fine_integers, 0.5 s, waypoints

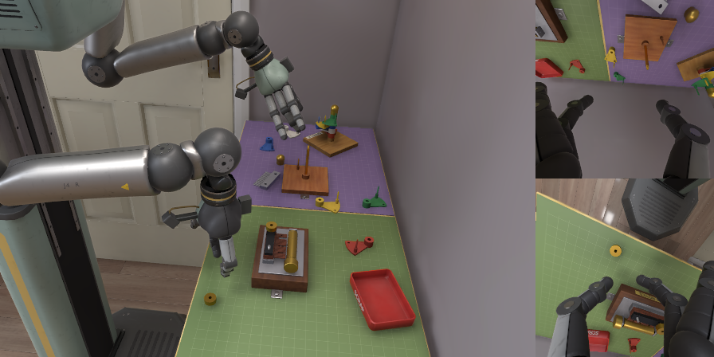R 337 -138 90, -1 0 -100, -48 88 0, 33, tips 0 -26 145, 23 103 129, 0 25 147, -23 103 129. L 456 224 223, 57 -1 -82, 0 100 -1, 92, tips 0 56 145, 23 -102 129, 0 -54 147, -23 -102 129. Base. Camera 465 -706 666, -7 83 -56, 99 10 3
33749,-13818,9010,7825,-30361,-24,3317,0,-2625,14500,2303,10270,12905,0,2461,14696,-2303,10292,12878,45638,22447,22331,-32,25338,-155,9245,0,5613,14493,2303,-10232,12925,0,-5402,14703,-2303,-10232,12924,0,0,0

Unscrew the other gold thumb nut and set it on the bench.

35480,-11240,10136,-7254,-30530,28,3344,0,-2566,14495,2303,10236,12971,0,2475,14691,-2303,10310,12847,45614,22466,22343,-32,25334,-159,9282,0,5619,14525,2303,-10259,12892,0,-5489,14671,-2303,-10260,12891,-16,-6,0
